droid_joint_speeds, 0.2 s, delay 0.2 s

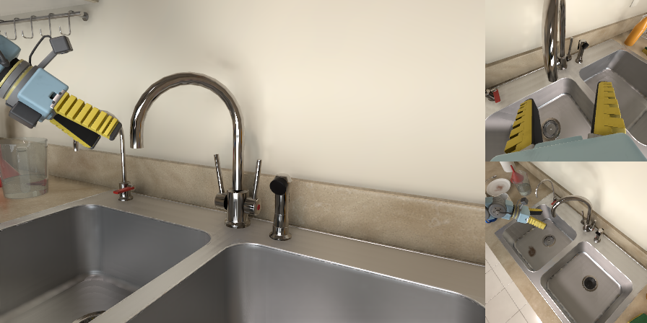R joints -16 0 -10 33 -53 -27 8, 619 -43 391, 65 -46 -61, -39 -89 25, 92. Torso joints 580. Camera 218 -515 475, 86 46 -20, 48 -88 2

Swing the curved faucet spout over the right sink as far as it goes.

[-0.10, 0.03, -0.10, 0.03, -0.17, 0.04, 0.33, 0.00, 0.000]
